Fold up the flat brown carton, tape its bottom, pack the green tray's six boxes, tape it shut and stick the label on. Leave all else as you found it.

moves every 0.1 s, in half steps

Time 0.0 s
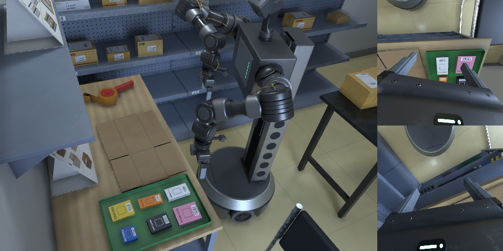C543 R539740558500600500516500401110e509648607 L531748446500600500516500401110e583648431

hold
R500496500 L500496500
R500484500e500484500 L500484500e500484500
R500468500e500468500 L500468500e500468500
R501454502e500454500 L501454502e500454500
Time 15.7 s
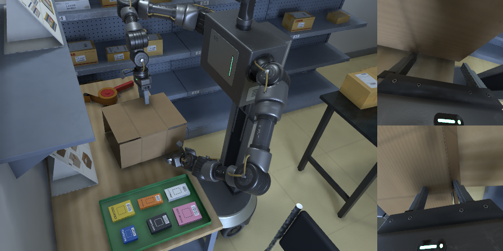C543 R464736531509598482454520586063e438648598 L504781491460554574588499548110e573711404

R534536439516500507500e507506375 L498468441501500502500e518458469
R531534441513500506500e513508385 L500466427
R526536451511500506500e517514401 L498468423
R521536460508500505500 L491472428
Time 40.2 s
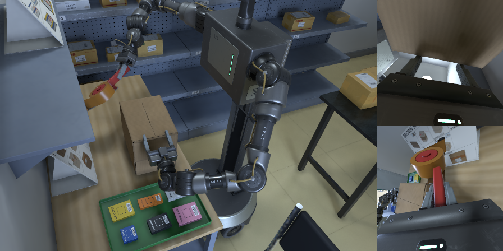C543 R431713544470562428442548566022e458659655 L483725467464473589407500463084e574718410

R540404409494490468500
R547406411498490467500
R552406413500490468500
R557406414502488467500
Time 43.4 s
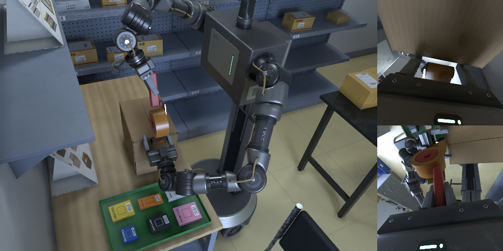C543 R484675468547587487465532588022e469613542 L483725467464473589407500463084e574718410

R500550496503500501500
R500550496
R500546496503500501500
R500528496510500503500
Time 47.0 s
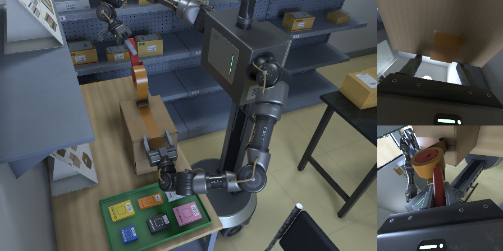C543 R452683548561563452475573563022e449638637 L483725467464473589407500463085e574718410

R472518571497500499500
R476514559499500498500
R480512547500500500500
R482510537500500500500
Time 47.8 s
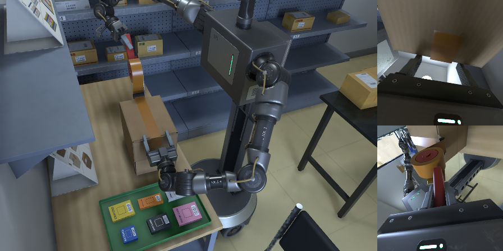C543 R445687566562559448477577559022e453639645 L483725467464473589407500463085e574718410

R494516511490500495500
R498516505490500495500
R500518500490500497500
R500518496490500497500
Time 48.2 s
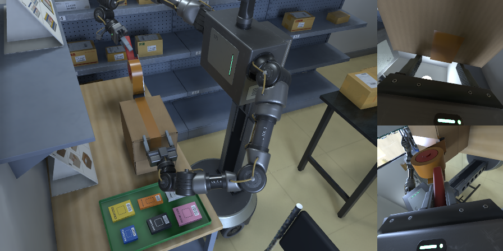C543 R445691568563554445478581555022e453642646 L483725467464473589407500463085e574718410

R501520491492500497500
R501526491492500497500
R503532490
R505528485495500498500
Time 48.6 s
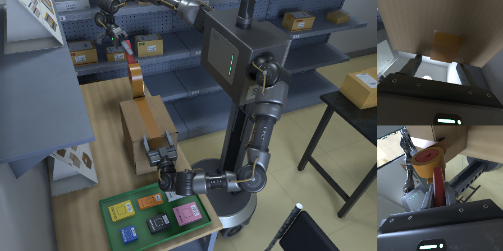C543 R445697567563554444479581555022e453645646 L483725467464473589407500463085e574718410

R508516477500500500500
R514494464510500505500
R518476452518500508500
R521462443525500510500e486454452
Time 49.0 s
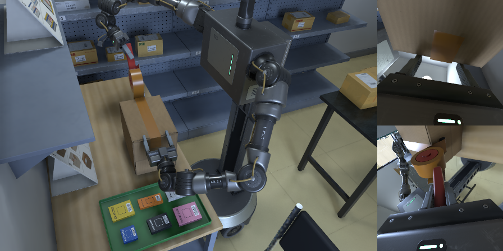C543 R447698563560564452475573564022e451643643 L483725467464473589407500463085e574718410

R522458440528500511500e483446440
R522458440528500511500
R521464444523500508500
R514476460513500506500
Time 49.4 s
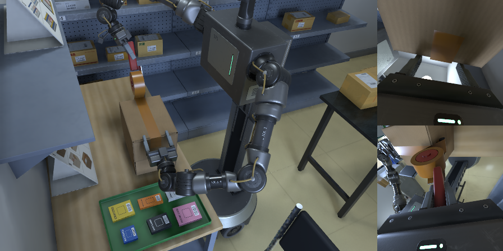C543 R451690552554579469469552579022e447631629 L483725466464473589407500463085e574718410

R508486476504500500500
R504494488
hold
hold
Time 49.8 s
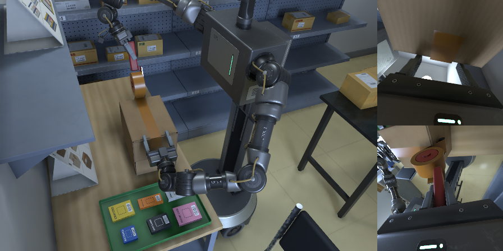C543 R452689550552581474468547582022e447628625 L483725467464473589407500463085e574718410

hold
hold
R491498521491500499500e512494525
R478506549491502505500e521494550
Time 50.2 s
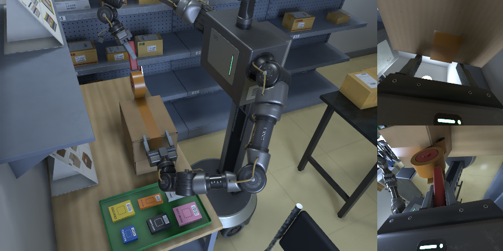C543 R451689552552581472467549581022e447628626 L483725466464473589407500463085e574718410

R464536574487508522500e533518590
R460568580483514539500e544548618 L501506502497500499515
R458592579476516548500 L503494497
R460600574472514550500 L506480489
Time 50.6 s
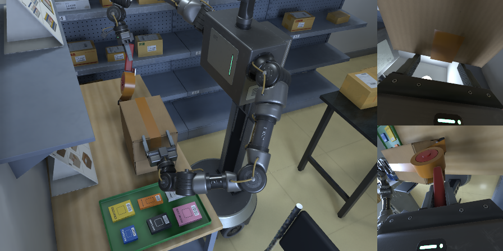C543 R442704567525587458462549578022e455636647 L483724466464474589407500463098e574718410

R463606566470514550500 L512478470
R469608557468512551500 L517488457497500499500
R471610552467510554500 L519510454493502498500
R470610550469508553500 L515528466488502496500
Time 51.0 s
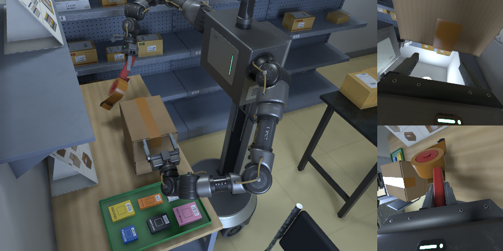C543 R436726578491578439450550571022e472655670 L486724458464477591407500463100e577714406

R470608555474508555500 L507548480480500493500
R466604562481508555500 L503562492475500490500
R466596573489508556500 L500568500472500489500
R464590583496508557500 L501570502472500487500
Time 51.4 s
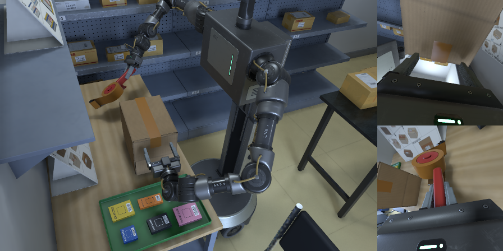C543 R429746591460561431437537569022e484663678 L487736457463495593407500463100e575709403

R468586588503508557500 L501572502470500488500
R471580586506506554500e441536459 L500568500470500490500
R475580580509506550500e425560439 L500554500477500492500
R474582570507504546500e431594428 L500528500
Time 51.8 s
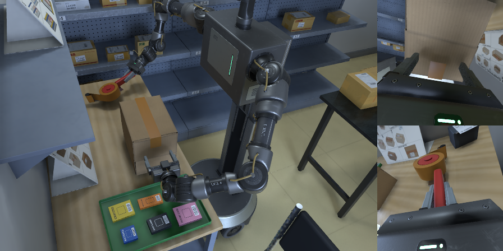C543 R423763608437546437433510574022e475670671 L487748457463513592407500463100e573706402

R481580544505502535500e455608434
R482568514501500519500e479592450
R484550493e494564468 L502498499
R490542491e499540481
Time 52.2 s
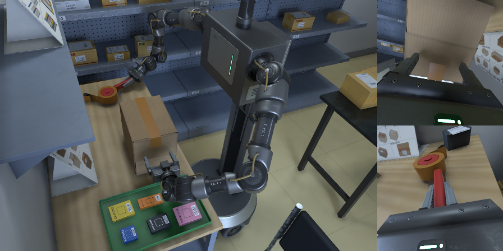C543 R419775612431536437433500574021e470689661 L487748457463514592407500463100e572706402

R495534493505500496528e502516493
R497520497e503500501
R499510498504500494500e502492506
hold
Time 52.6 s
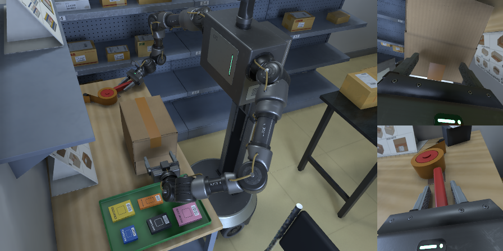C543 R418778611431538438433500574050e470692660 L487748457463514592407500463100e572706402

hold
hold
hold
hold
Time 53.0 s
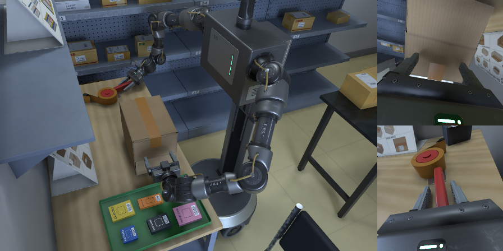C543 R418778611432539438433500574050e470691660 L487748457463514592407500463100e572706402

R504484505501500497500
R510466509e518460534
R514442514503500497500e534438555
R521430509503500492540e546424564
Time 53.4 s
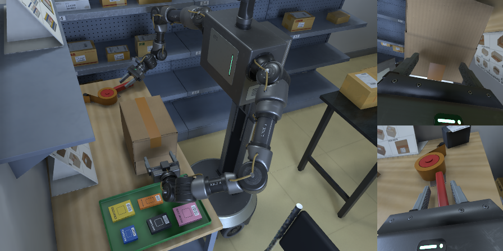C543 R420770613432541439433500574050e473684666 L487748457463514592407500463100e572706402

R524430484498504477540e547418559
R531446453494508462540
R533466431489510451540
R534478422486512443536
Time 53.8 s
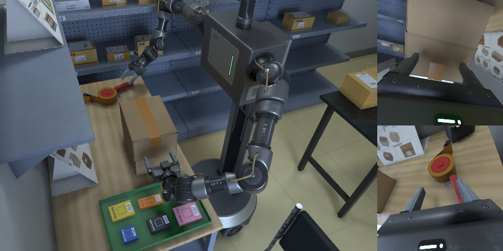C543 R426761604442555440440521577085e481670675 L487748457463514592407500463100e572706402

R532488423485514439500
R531490430487514439500
R530494435487514439500
R529494437487514439500
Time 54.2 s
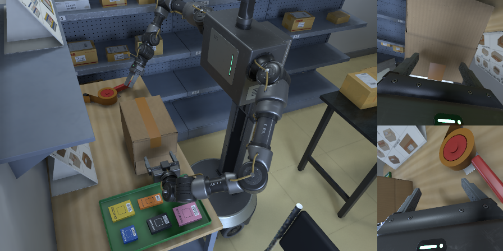C543 R433759590462569439464549579100e479668675 L487748457463514592407500463100e572706402

R528496440485514439500
R527494442485514439500
R529494442487514439500
R527494442488514440500
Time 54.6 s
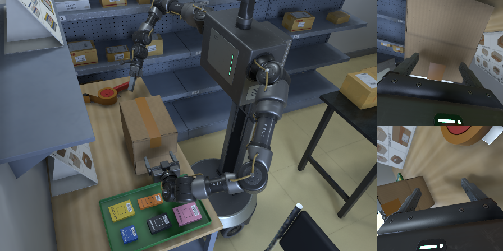C543 R438758578486574435496566575100e473669670 L487748457463514592407500463100e572706402

R525494443488514440500
R526492445485514439500
R526490445485514439500
R526490445485516439500
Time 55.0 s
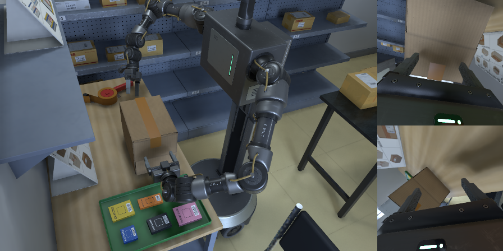C543 R443756567509569428532567567100e466672663 L487748457463514592407500463100e572706402

R526490445488514440500
R525488443486514441500e470520462
R523486444486514441500
R523484444486516441500
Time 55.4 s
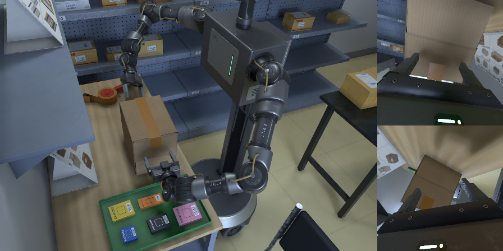C543 R448753555527554420564552557100e460676655 L487748457463514592407500463100e572707402

R523486444485516439500
R523484444485514439500
R522484442486514441500
R520484441486516441500
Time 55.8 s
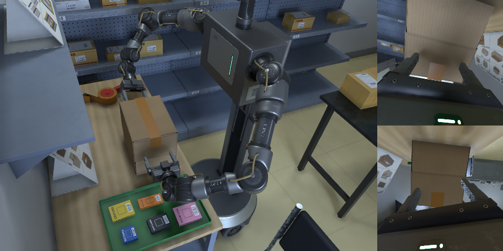C543 R453750544536533413585526545100e458685649 L487748457463514592407500463100e572706402

R519486443487516445500
R516486449487514449500
R512490465491508465500
R506494483495504481500
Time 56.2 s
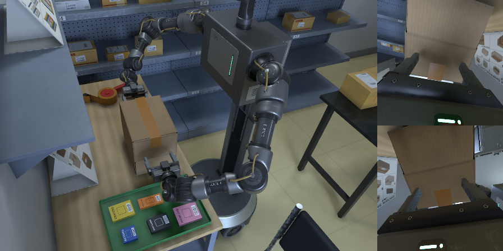C543 R456748535537515408593501537100e459695645 L487748457463514592407500463100e572706402

hold
R501500497
hold
hold
hold
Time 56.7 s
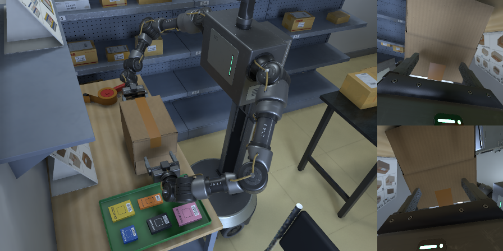C543 R456748534537514408593500537100e460696644 L487748457463514592407500463100e572706402

R506504489 L495504515
R511506479 L489506528
R513506473 L489506532
R508504477 L490504525
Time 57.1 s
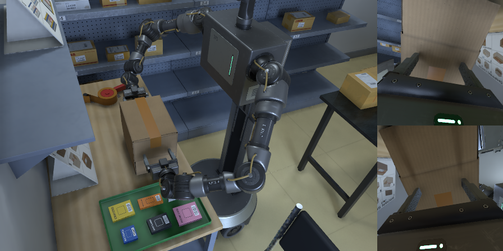C543 R458749531537514408593500537100e459698642 L485749462463514592407500463100e571708403

R508502482 L493504522
R507496484499500503500 L494496517499500503500
R505470490490500519500 L496472512495500519500
R503444492480498536500 L495446510489500539500
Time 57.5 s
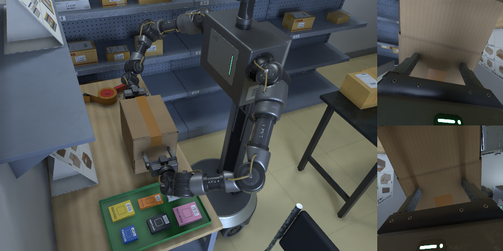C543 R458746529535513407593508537100e459698642 L484746464462513592407492463100e571709404

R503434492471496552500e494472513 L496436512486502557500
R504444494468496560500 L497442514483502567500
R502462495464494563500 L497462514483504571500
R500478494464492563500 L497478514482506569500
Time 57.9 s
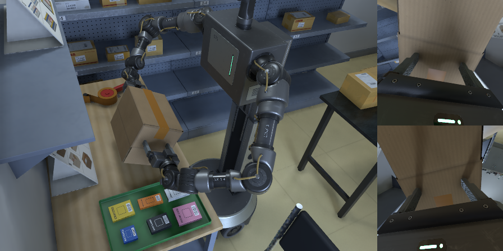C543 R458737529534506406579551532100e459694645 L484737465459506591421448468100e576707402

R500492494465492565500 L494492513480506570500
R502498493467492564500 L497498514478508571500
R502504495468492566500 L497504514477508569500
R502506495470492565500 L499506513476506570500
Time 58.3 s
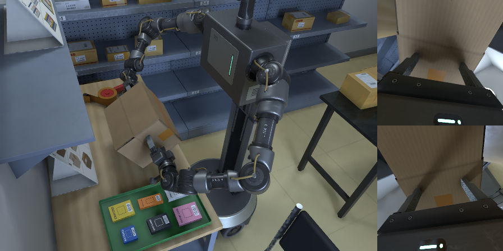C543 R457737530537501407547586519100e458695643 L483737465461501592453414481100e574706402

R502508495470492567500e485496478 L496510512475506568500
R500510496472494567500e485494478 L496512512472506567500
R500514496472494567500e486494480 L496514512470504565500
R502514495472494567500 L499516513470504565500
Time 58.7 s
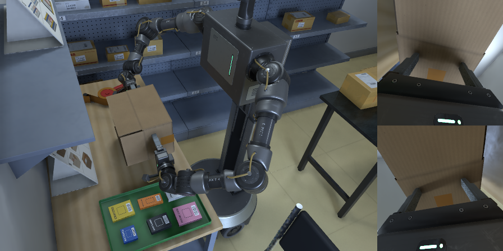C543 R456740530541500409503600501100e456694640 L483739466462500593497400499100e571705401

R502514495473494568500 L498516511470504567500
R502514495475494568500 L498516511470504565500
R500516496476494570500 L496516512468504566500
R500518496476492570500 L496518512465506565500
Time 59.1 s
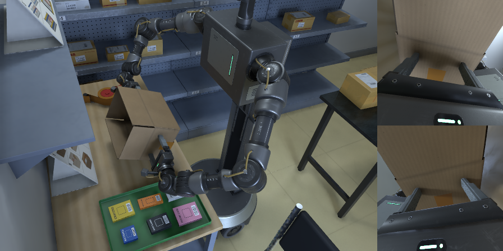C543 R455743531543502410458589482100e454693637 L483743467464502593542411518100e569703401

R500522496477492569500 L496522512464506563500
R500524496480492570500 L496526512462506562500
R499526496483492571500 L496528512461506560500
R499528496483492571500 L496528512459506561500
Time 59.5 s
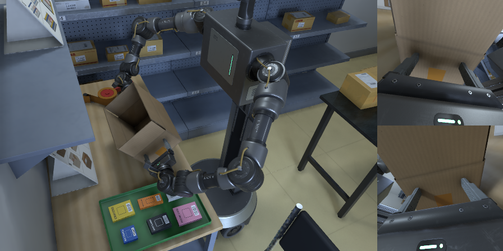C543 R454748531546510412424557467100e451691634 L483748467466510593575443533100e565700401

R499534496484492570500e480476476 L494532513457506562500e479474495
R497538497486494570500 L494538511457504560500e481478496
R496548495487494567500 L494548513460502556500
R498556494488496558500 L496556512467500547500
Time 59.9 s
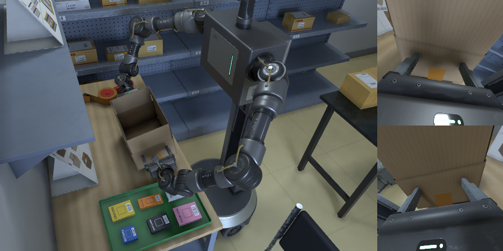C543 R453756532543521412410513459100e448688629 L482756468462521590590487541100e562696400

R502550495492498540500 L497548510478500532500
R503534497497500520500 L498534507487500516500
R497512510 L506512493
R490496525500502500510 L512502476
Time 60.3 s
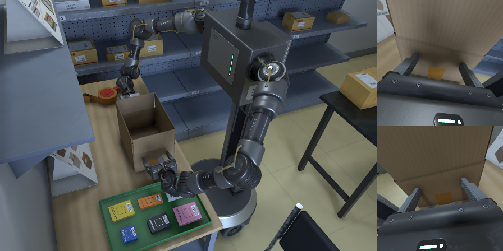C543 R453762533540524412409500458100e448690628 L483762467460524588591500542100e561698401

R483476539506508493500e509474544 L514492460498492494500
R482454541514516486500e515458565 L515488456495482487500
R483432539523526476500e518434579 L517488455491468478500
R486422536531534469500 L516488453488458470500
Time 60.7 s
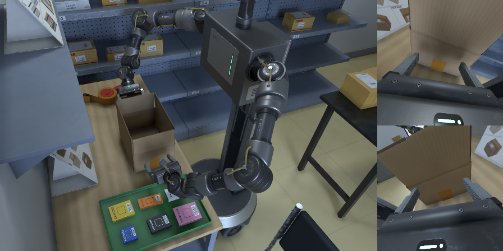C543 R449752541532530410405515472110e451682639 L486760459450533580583492555100e569694397

R487422528536538465500 L515490451487452466500
R487428522535538463500 L515488449487450466500
R489442517533538464500 L515490449487452466500
R491452514533538464500 L515490449487452466500
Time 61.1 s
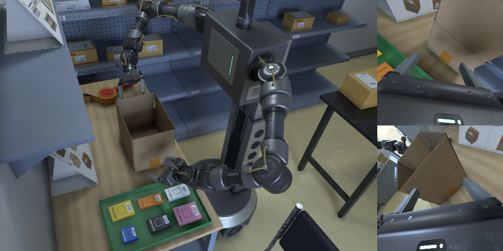C543 R447739545517546413409542505110e456669652 L489758449437553557556482580100e582687391

R492460512534538465500 L515490449487452466500
R493466509534538465500 L519490450486452465500e513460489
R495472508533538464500 L521490449486452465500e500456489
R495476508533538464500 L521490449486452465500
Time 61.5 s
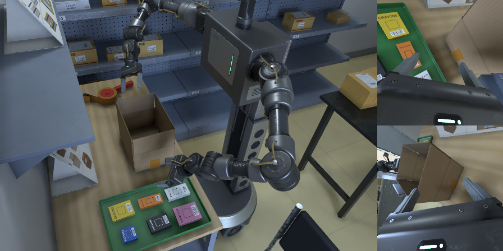C543 R445732548508562422428558538110e458661656 L493756439437572530522480596100e585679389

R495480510535538463500 L521490449486450465500
R497480510535538463500e482456475 L523488450486452465500
R498476511535538463500 L524488452486452465500
R500476511532536466500 L526490451486452465500
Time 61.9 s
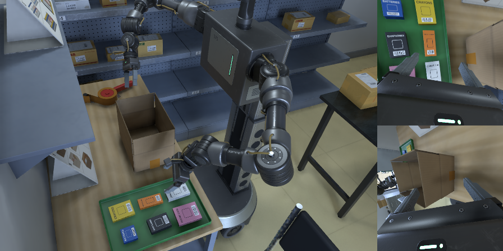C543 R445727550507577437457560568110e455653652 L498753429450587503485487598100e579671388

R500484506522524479500 L524490452487454466500
L522488457488458468500
L515490473491470478500
L509494486492484486500
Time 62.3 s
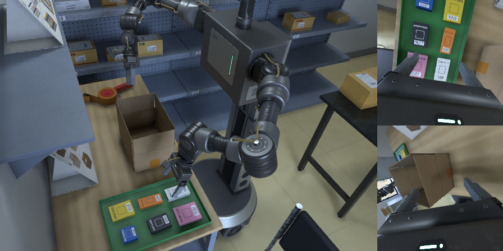C543 R445726550507581441466557575110e453650649 L501751421467593487459498591100e566664390

L506500493497494493500
hold
hold
hold
